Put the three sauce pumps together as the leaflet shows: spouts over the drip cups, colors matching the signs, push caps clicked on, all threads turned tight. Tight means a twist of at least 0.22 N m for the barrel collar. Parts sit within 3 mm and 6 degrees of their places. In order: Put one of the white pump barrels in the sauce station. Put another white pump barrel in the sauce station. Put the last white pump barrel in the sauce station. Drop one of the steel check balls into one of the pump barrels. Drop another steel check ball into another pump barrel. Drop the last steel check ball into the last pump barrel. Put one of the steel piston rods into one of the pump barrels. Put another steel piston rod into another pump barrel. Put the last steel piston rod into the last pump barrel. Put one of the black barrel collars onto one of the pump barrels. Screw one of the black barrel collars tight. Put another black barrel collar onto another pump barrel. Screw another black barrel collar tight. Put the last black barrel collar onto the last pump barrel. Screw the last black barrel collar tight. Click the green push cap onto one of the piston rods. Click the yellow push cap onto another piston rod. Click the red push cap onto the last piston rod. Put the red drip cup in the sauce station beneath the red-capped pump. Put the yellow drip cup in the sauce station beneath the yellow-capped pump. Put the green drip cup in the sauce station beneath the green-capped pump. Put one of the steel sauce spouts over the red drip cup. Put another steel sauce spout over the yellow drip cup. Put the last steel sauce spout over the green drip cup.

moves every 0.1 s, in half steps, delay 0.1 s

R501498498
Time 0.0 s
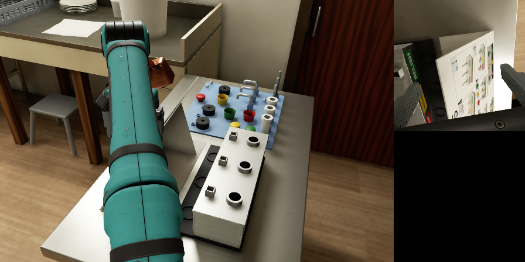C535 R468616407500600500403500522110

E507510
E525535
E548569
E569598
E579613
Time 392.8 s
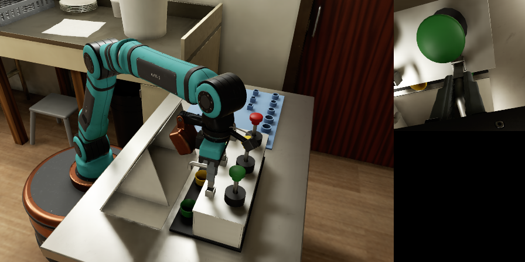C535 R515642402498600501467500406013

R496520501
R498524501
R498524501
R498522501
R496520501
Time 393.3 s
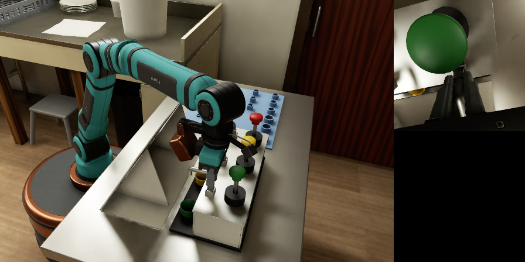C535 R514647402497600501467500406013

hold
R498504501
hold
hold
R496498501499500498521
hold
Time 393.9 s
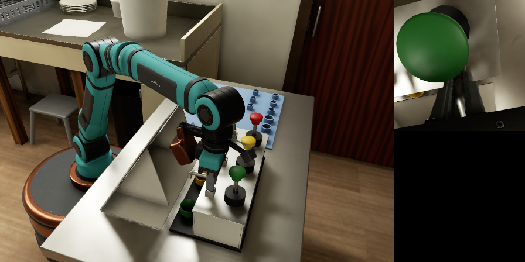C535 R514649402497600501467500406013

hold
R499498503500500500500
R499490503
R499476503
R493454505
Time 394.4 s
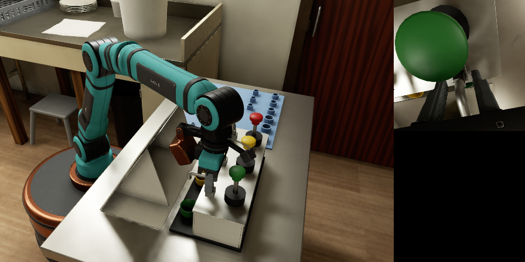C535 R514648402498600501467500406034

R487434511
R476416523500500500540
R464406542500500500540
R458412550500500500540
R461430547500500500519
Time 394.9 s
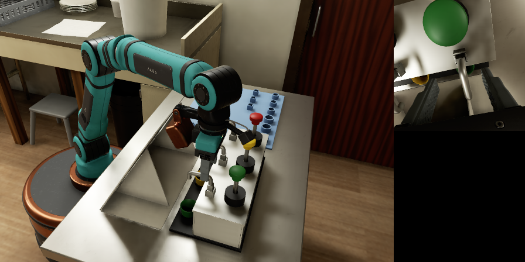C535 R511634406498600501467500406081

R473456533
R485478518
hold
hold
hold
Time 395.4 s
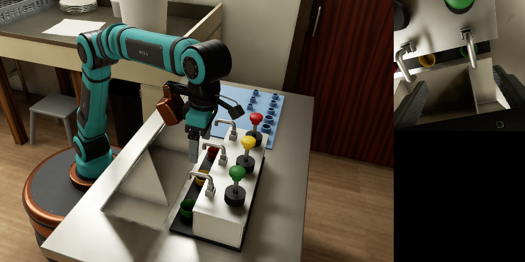C535 R506627411498600501467500406090

hold
hold
hold
hold
hold
